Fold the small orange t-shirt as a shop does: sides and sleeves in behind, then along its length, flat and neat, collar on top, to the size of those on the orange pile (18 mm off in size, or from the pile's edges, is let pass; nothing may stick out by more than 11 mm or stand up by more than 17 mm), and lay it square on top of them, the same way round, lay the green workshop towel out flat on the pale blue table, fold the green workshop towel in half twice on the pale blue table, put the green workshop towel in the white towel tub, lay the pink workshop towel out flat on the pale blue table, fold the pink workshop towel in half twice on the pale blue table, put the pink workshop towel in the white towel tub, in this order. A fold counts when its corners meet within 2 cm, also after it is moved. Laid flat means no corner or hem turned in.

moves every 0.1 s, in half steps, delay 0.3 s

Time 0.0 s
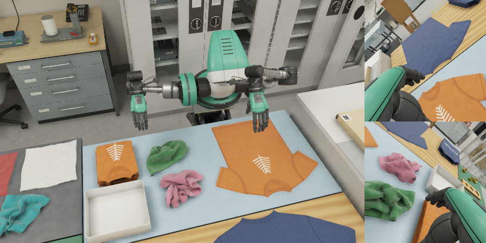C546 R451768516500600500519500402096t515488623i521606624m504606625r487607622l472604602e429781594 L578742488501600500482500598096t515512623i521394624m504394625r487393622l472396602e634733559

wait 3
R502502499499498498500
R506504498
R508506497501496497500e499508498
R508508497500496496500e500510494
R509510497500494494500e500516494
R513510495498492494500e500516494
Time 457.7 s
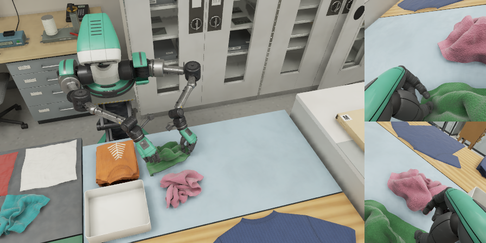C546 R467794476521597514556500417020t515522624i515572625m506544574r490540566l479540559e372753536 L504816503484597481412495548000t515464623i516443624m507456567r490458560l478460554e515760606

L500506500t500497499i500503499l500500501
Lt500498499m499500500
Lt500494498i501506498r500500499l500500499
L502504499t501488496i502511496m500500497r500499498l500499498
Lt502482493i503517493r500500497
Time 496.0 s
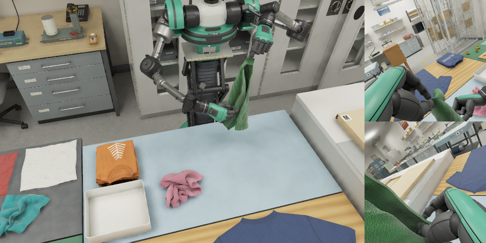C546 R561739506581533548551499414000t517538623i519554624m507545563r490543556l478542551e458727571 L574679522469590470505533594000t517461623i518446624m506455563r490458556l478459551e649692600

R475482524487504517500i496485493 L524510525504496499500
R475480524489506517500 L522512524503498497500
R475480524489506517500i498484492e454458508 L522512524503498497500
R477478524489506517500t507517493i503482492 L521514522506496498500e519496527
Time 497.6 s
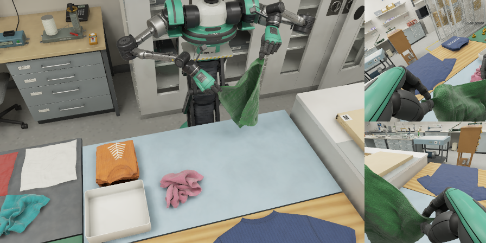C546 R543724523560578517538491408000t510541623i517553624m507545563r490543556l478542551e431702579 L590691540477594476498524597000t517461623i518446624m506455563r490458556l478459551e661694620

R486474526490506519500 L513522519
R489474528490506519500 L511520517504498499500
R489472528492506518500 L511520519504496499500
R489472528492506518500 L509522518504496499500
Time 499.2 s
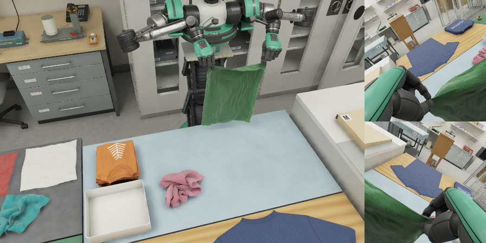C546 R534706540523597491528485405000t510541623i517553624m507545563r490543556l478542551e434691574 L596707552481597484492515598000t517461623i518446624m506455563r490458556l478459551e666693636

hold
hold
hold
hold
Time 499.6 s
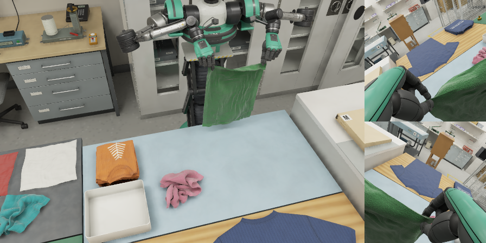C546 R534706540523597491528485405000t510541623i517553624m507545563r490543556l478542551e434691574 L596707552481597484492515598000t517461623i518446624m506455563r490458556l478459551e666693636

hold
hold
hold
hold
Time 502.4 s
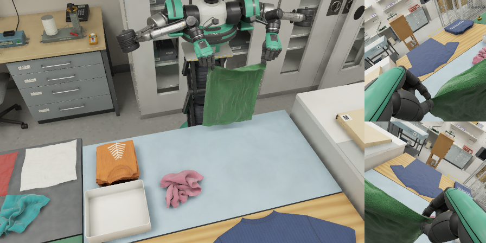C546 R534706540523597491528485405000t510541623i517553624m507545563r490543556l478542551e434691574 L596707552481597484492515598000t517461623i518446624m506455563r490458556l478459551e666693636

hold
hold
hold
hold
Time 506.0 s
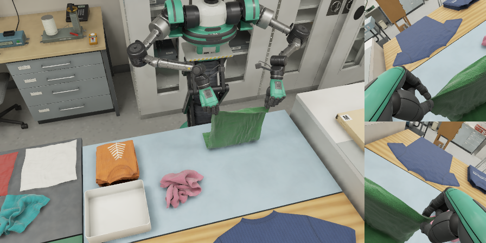C546 R539751508519598505527500404000t510541623i517553624m507545563r490543556l478542551e446706567 L603751520480598498489500599000t517461623i518446624m506455563r490458556l478459551e657711618

R503518480 L505518479
R501512485 L503514486
R502506493 L504506492
R499502498
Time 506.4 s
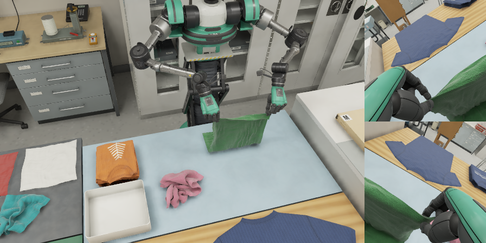C546 R540757503519598505527500404000t510541623i517553624m507545563r490543556l478542551e450709566 L604757515480598498489500599000t517461623i518446624m506455563r490458556l478459551e654713615

hold
hold
R500498500502500499500
R500500500
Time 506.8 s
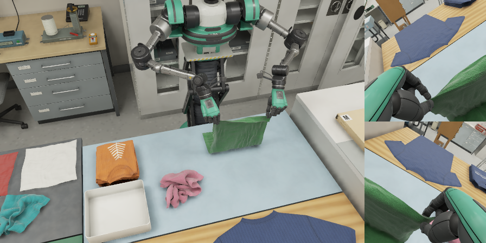C546 R540758502519598505527500404000t510541623i517553624m507545563r490543556l478542551e450709566 L605758514480598498489500599000t517461623i518446624m506455563r490458556l478459551e654714614

hold
hold
hold
hold
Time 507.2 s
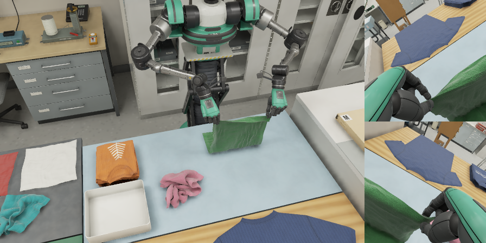C546 R541758502519598506527501404000t510541623i517553624m507545563r490543556l478542551e450709566 L605758514481598498489500599000t517461623i518446624m506455563r490458556l478459551e654714614

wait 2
R498498501 L500498500
hold
Re497500499 Le501502497
R500498500e499504496 Le503506497
R500498500e499512496 Le503512497
Re497514497 Le503516497
Re497516497 L500496500e503518497
Re496518495 Le505520496
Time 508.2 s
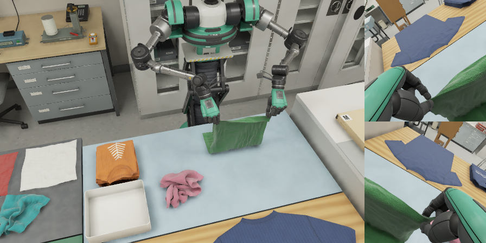C546 R540758502519598506527501404000t510541623i517553624m507545563r490543556l478542551e450710565 L605758514481598498489500599000t517461623i518446624m506455563r490458556l478459551e654715614

Re496522495 Le504522494
R500496500e497524492 Le504526494
Re497526492 L500494500e506526493
Re497526492 Le505528492
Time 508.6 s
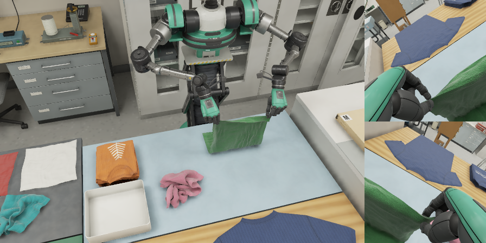C546 R541758502519598506527500404000t510541623i517553624m507545563r490543556l478542551e450714565 L605758514481598497489500599000t517461623i518446624m506455563r490458556l478459551e655719613

Re497528492 Le505530492
R498496501e497528491 Le505532490
Re498532490 Le505534490
Re498532490 Le504534488
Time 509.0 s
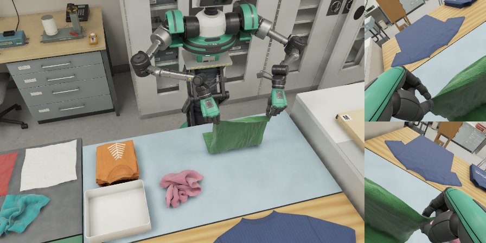C546 R541758502519598506526500404000t510541623i517553624m507545563r490543556l478542551e449719563 L605757514481598497489500599000t517461623i518446624m506455563r490458556l478459551e656725612

Re500530489 Le504532488
Re500530487 Le504532488
R501498502e501532487 Le503532486
Re501530487 Le503532486
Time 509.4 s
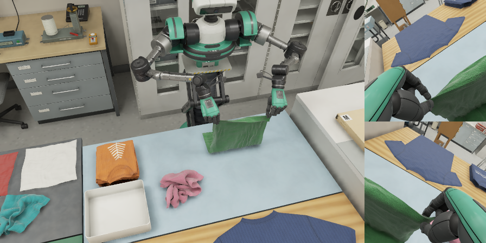C546 R540757502519598506526500404000t510541623i517553624m507545563r490543556l478542551e449725561 L605757514481598497489500599000t517461623i518446624m506455563r490458556l478459551e657731609

Re501530487 Le503532484
Re501530487 Le503532484
Re503530486 Le502532482
Re503530486 Le502532482
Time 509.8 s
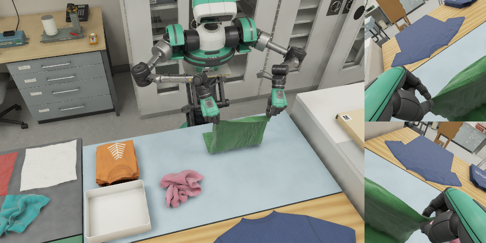C546 R541757502519598506526500404000t510541623i517553624m507545563r490543556l478542551e449732558 L605757514481598497489501599000t517461623i518446624m506455563r490458556l478459551e657738607

Re503530484 Le502532482
Re505530483 Le501534480
Re505530483 Le501532478
Re505530483 Le501532478
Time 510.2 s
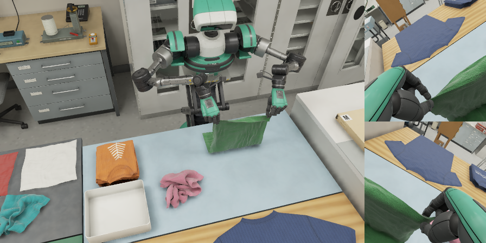C546 R541757502519598506526500404000t510541623i517553624m507545563r490543556l478542551e450738555 L605757514481598497489500599000t517461623i518446624m506455563r490458556l478459551e658744603

R499500503e505530483 Le501532478
Re506530483 L498500501e500532477
Re506530483 Le500530477
Re507526485 L500500500e501526480
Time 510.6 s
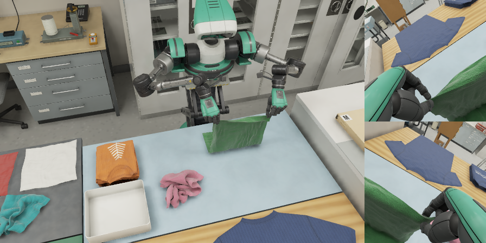C546 R541757502519598506526500404000t510541623i517553624m507545563r490543556l478542551e451744552 L605757514481598497489501599000t517461623i518446624m506455563r490458556l478459551e658751599

R500500500e506520487 Le500522483
Re505514490 Le500516487
R500502500
Re502510495 L500502500e500510494
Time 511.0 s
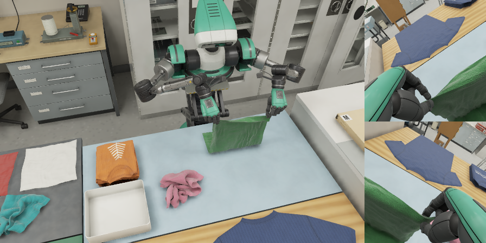C546 R540757502519598506526500403000t510541623i517553624m507545563r490543556l478542551e452749549 L605757514481598497489501599000t517461623i518446624m506455563r490458556l478459551e658756595

R500502500 Le500508496
hold
hold
hold
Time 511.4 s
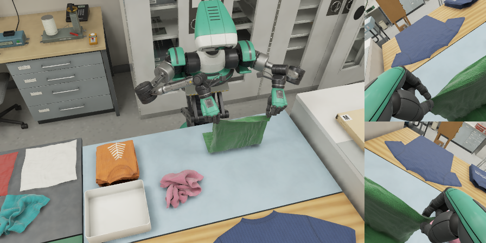C546 R540758502519598506526501403000t510541623i517553624m507545563r490543556l478542551e453751547 L605758514481598497489501599000t517461623i518446624m506455563r490458556l478459551e658758593

hold
hold
hold
hold
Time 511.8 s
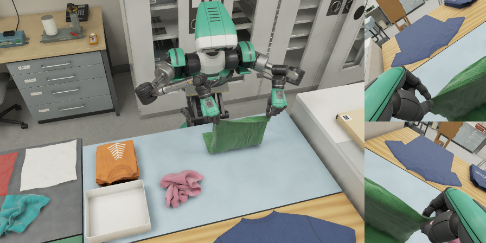C546 R541757502519598506526500403000t510541623i517553624m507545563r490543556l478542551e453751547 L605757514481598497489501599000t517461623i518446624m506455563r490458556l478459551e658758593

hold
hold
hold
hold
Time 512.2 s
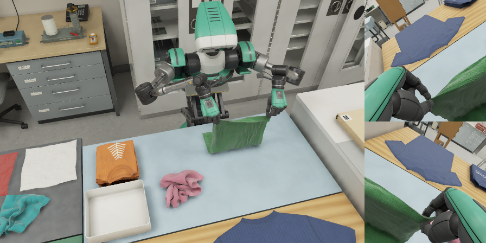C546 R541758502519598506526501403000t510541623i517553624m507545563r490543556l478542551e453751547 L605758514481598497489500599000t517461623i518446624m506455563r490458556l478459551e658758593

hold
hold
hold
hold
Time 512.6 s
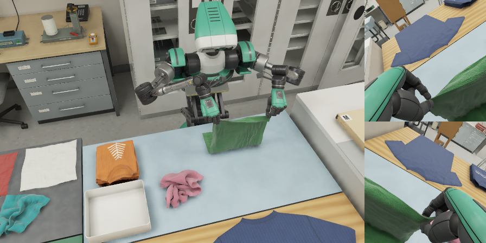C546 R541758502519598506526501403000t510541623i517553624m507545563r490543556l478542551e453751547 L605758514481598497489500599000t517461623i518446624m506455563r490458556l478459551e658758593

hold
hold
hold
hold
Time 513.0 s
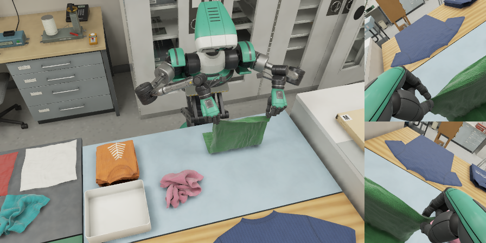C546 R541758502519598506526501403000t510541623i517553624m507545563r490543556l478542551e453751547 L605758514481598497489500599000t517461623i518446624m506455563r490458556l478459551e658758593

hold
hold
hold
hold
Le508484510
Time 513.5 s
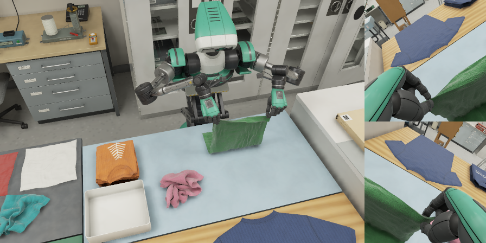C546 R541758502519598506526501403000t510541623i517553624m507545563r490543556l478542551e453751547 L605758514481598497489500599000t517461623i518446624m506455563r490458556l478459551e658758593

L500498500e513466519
Le516454526
Le514452527
L501498502501500502500e512454527
Le509456524
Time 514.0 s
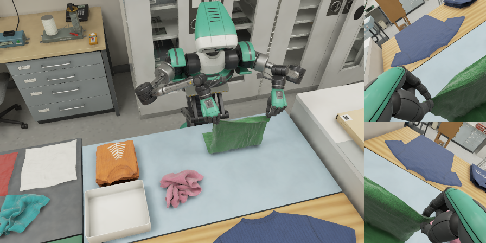C546 R541758502519598506526501403000t510541623i517553624m507545563r490543556l478542551e453751547 L605758514481598498489500599000t517461623i518446624m506455563r490458556l478459551e660753596

Le507454525
Le506458523
Le503460520
Re498496501 Le501462521
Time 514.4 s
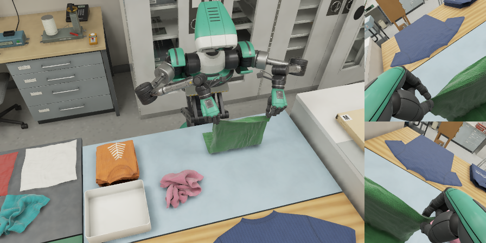C546 R541758502519598506526501403000t510541623i517553624m507545563r490543556l478542551e453751547 L605758514481598498489500599000t517461623i518446624m506455563r490458556l478459551e662743601

L500496500498500501500e499460522
hold
hold
hold
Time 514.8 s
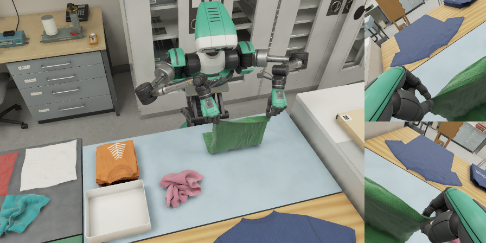C546 R541758502519598506526500404000t510541623i517553624m507545563r490543556l478542551e453751547 L605757514481598498489500599000t517461623i518446624m506455563r490458556l478459551e662735605

hold
L501498502
hold
hold
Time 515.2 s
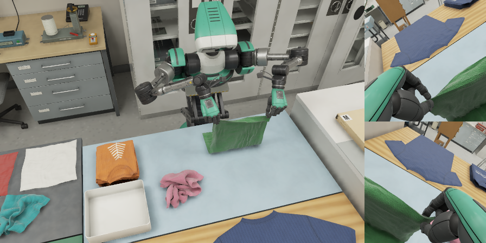C546 R541758502519598506526501403000t510541623i517553624m507545563r490543556l478542551e453750547 L605758514480598498489500599000t517461623i518446624m506455563r490458556l478459551e662735605

hold
hold
hold
R500504496 L500504496
R501510491 L503512490
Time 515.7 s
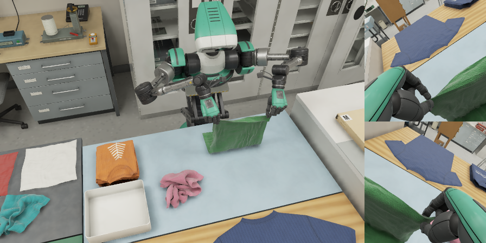C546 R541758502519598506526501403000t510541623i517553624m507545563r490543556l478542551e453750547 L605758514480598498489500599000t517461623i518446624m506455563r490458556l478459551e662735605

R503518484 L504520482
R504524477 L504524477
R505530473 L504528475
R506532470 L505532473
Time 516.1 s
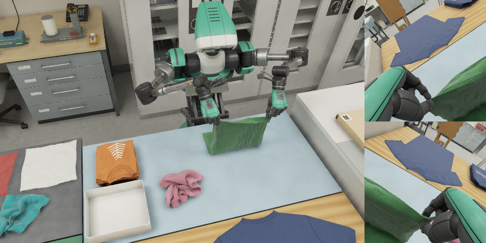C546 R541760500519598506526501404000t510541623i517553624m507545563r490543556l478542551e453751547 L605760512480598498489500599000t517461623i518446624m506455563r490458556l478459551e662735604

R506532470497500499500 L504534471
R508532469 L505534468
R506534470 L505532468
R506532470 L506534470
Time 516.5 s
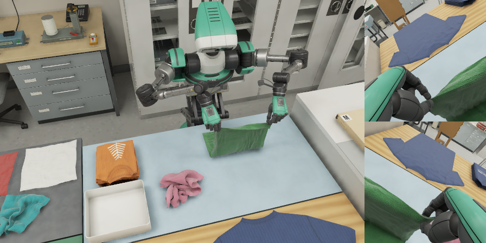C546 R542766494519598506526500404000t510541623i517553624m507545563r490543556l478542551e455754546 L606766506480598498489500599000t517461623i518446624m506455563r490458556l478459551e661737601

R506534470 L506534470
R506532470 L506534470
R505532468 L506532470e492504484
R505534468498500501500 L507532472e493504486
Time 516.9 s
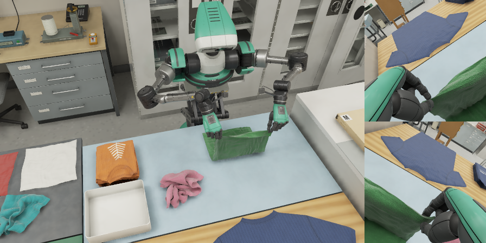C546 R543773488519598505526500404000t510541623i517553624m507545563r490543556l478542551e456757546 L607773500480598498489500599000t517461623i518446624m506455563r490458556l478459551e659739598

R506534470 L507532472497500499500e493506486
R506532470497500499500 L506534470
R506530470497500499500 L506534470
R506536470 L506534470
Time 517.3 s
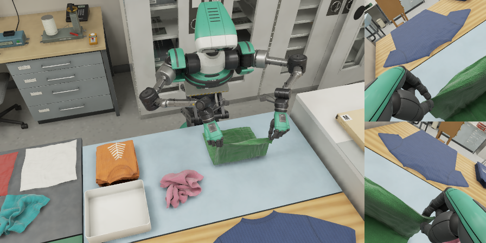C546 R545780482519598505527500404000t510541623i517553624m507545563r490543556l478542551e459760545 L608780494480598498489500599000t517461623i518446624m506455563r490458556l478459551e658740594

R506534470 L506532470497500499500
R506532470497500499500 L506532470
R506532470 L506534470
R503532469 L506532470498498501500
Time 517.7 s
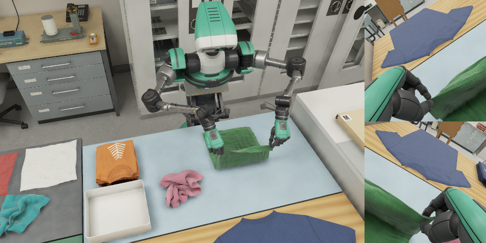C546 R546787475519598504527499404000t510541623i517553624m507545563r490543556l478542551e462762544 L609786488481598497489501599000t517461623i518446624m506455563r490458556l478459551e655743590

R505532468497500499500 L506532470
R505532468 L508532469496500500500
R505532468 L507532468
R505530468497500499500 L507530468e482506479
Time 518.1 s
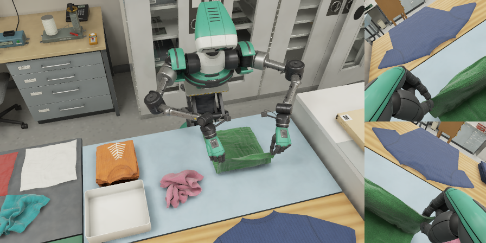C546 R547793469520598503527497404000t510541623i517553624m507545563r490543556l478542551e465765543 L610793481480598496489502599000t517461623i518446624m506455563r490458556l478459551e653746586

R505530468496502500500 L505530468497500499500e481508477
R505530468 L507528468
R505532468 L508532469
R507528466497500499500 L507528468498498501500
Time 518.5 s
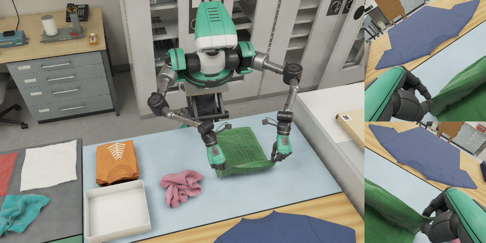C546 R548799463520598502527496404000t510541623i517553624m507545563r490543556l478542551e469767543 L612799475481598494490504599000t517461623i518446624m506455563r490458556l478459551e649748582

R507530466 L507530468496498500500
R505530468497500499500e528500496 L507530468496500500500
R507530468497500499500 L507530468
R505528466496500500500 L507528468497500499500
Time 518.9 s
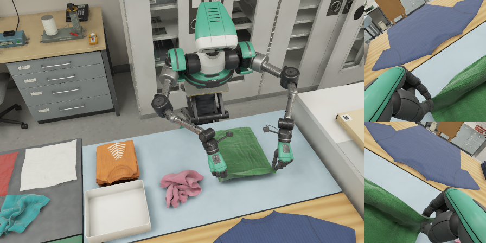C546 R550806456521598500527495404000t510541623i517553624m507545563r490543556l478542551e475769541 L613806468481598493489505599000t517461623i518446624m506455563r490458556l478459551e645752577

R506528470 L506526470
R505524473 L505524473496500500500
R505518479497500499500 L505518479
R503512484 L505514485
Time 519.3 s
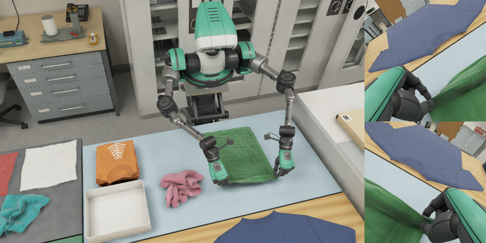C546 R551812449521598499527493404000t510541623i517553624m507545563r490543556l478542551e482769541 L614812462481598492489506599000t517461623i518446624m506455563r490458556l478459551e639756573

hold
R499500498498502501500 L499502498
hold
hold
